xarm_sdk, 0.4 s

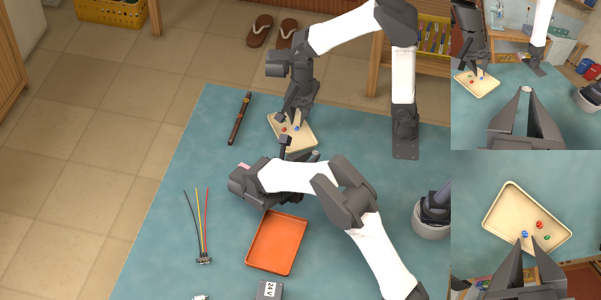R 354 -277 30, -2 -8 -100, 97 -23 -1, 22. L 301 -69 142, -56 -78 -27, -81 58 2, 19. Camera 296 1124 1530, 12 -64 -76, -99 -14 -4
right.set_servo_cartesian([354.2, -277.4, 29.7, -179.7, 4.7, 76.9])
right.set_gripper_position(249)
left.set_servo_cartesian([300.8, -68.5, 141.6, 175.9, -74.2, -121.6])
left.set_gripper_position(211)

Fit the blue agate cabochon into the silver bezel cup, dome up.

right.set_servo_cartesian([353.6, -277.5, 27.1, -179.8, 4.7, 75.8])
left.set_servo_cartesian([300.9, -68.4, 141.4, 175.9, -74.2, -121.6])
left.set_gripper_position(193)
